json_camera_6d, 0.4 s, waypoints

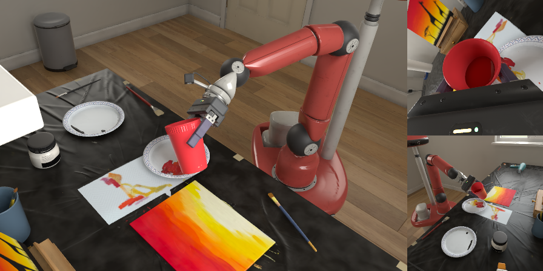R -45 13 925, -56 79 -26, -44 -2 90, 80. Camera 1445, 4 -78 -63
{"arm": {"position": [-0.045, 0.013, 0.925], "rotation": [-0.699, -0.618, -0.361, -0.442, -0.024, 0.897], "gripper": 0.080}}

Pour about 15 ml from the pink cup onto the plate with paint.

{"arm": {"position": [-0.045, 0.017, 0.928], "rotation": [-0.763, -0.606, -0.224, -0.387, 0.151, 0.909], "gripper": 0.077}}
